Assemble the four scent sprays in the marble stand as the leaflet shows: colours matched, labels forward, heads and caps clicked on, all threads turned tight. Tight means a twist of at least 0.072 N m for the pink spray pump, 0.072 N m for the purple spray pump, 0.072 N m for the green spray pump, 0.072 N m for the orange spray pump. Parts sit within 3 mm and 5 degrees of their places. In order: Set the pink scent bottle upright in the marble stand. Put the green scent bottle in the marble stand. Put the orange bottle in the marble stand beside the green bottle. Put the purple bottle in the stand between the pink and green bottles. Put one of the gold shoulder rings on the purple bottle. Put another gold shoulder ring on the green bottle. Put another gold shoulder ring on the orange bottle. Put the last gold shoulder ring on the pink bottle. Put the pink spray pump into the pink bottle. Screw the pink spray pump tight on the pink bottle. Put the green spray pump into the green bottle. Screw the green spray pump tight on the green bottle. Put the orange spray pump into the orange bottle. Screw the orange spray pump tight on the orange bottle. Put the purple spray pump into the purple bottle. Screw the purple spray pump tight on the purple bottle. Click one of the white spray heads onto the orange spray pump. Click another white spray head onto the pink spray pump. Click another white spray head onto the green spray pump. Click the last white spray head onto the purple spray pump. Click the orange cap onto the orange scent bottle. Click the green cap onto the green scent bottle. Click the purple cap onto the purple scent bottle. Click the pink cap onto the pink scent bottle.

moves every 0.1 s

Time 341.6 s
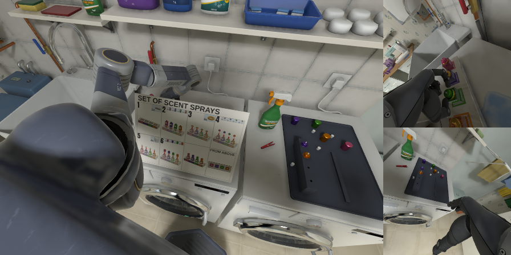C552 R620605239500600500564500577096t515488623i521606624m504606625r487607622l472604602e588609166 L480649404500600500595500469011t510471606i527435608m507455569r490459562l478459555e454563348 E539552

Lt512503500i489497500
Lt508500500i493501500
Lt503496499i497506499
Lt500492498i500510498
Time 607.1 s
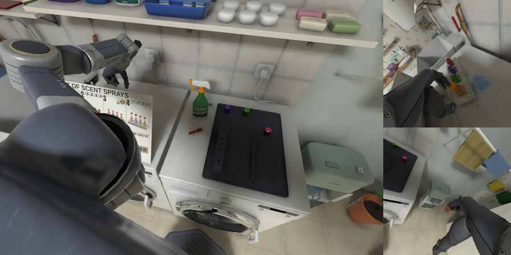C552 R620605239500600500564500577096t515488623i521606624m504606625r487607622l472604602e589609167 L426623413499600501592501460042t515482624i524425625m506425625r490459563l479461558e423549332 E539552

L548489480499509499500r500500502l500500501e501486498
L549491481500509500500i500499500l500500501e503488500
L549494480500510500500r500501501e506491503
L549496479499510500500r500501501e508493505
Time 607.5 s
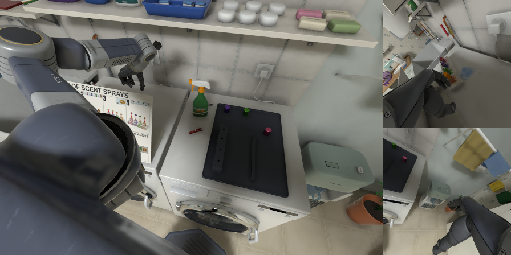C552 R620605239500600500564500577096t515488623i521606624m504606625r487607622l472604602e589609167 L447619405499600501585501448042t515482624i524425625m506425625r490459565l478461560e424543331 E539552

L549497479499510499500e509495506
L549498479500511499500e510495507
L548499478500512500500e512498509
L547500478500513500500e513500510
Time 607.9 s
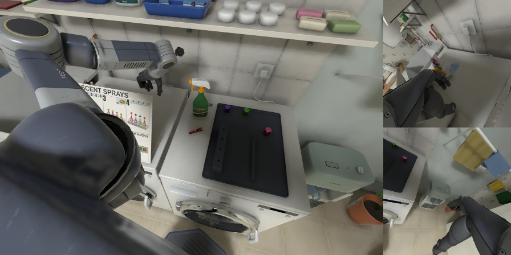C552 R620605239500600500564500577096t515488623i521606624m504606625r487607622l472604602e589609167 L468619396500600500575501434042t515482624i524424625m506425625r490460566l479461560e428541334 E539552

L547501477500514500500e510510510
L547501477499514499500e513515512
L547502477499514499500e517509513
L547503476500515500500e523503514
